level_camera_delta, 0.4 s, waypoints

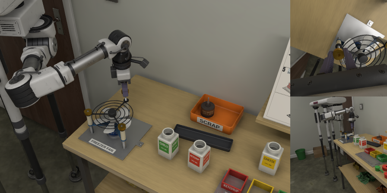R -118 843 1042, 0 100 0, 12 0 -99, 27. Base. Camera 998, -3 64 76, 100 5 0

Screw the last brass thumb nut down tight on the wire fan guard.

R500525500500500500473 B500500500
